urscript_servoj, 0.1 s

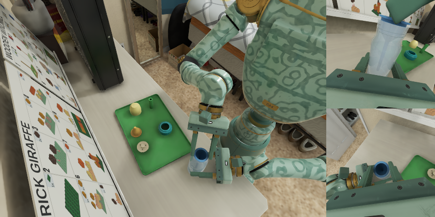R joints 42 22 -40 114 65 -103 -126, 512 -75 154, 58 34 -74, 51 -86 0, 44. L joints 32 14 -56 83 -137 14 -19, 519 -83 50, 58 -79 -20, -80 -60 0, 56. Torso joints 475. Base. Camera 750 -9 692, -42 -40 -81, -68 73 -1
servoj([0.7295, 0.3908, -0.6968, 1.9849, 1.1312, -1.8037, -2.1985]) # right
rq_move(154) # right
servoj([0.5560, 0.2382, -0.9735, 1.4454, -2.3879, 0.2475, -0.3286]) # left
rq_move(125) # left
set_torso([0.475])
set_base([0.000, 0.000, 0.0000])

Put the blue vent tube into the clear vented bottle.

servoj([0.7298, 0.3908, -0.6968, 1.9839, 1.1316, -1.8028, -2.1993]) # right
rq_move(157) # right
servoj([0.5569, 0.2383, -0.9771, 1.4398, -2.3846, 0.2440, -0.3294]) # left
rq_move(148) # left
set_base([0.000, 0.000, 0.0003])
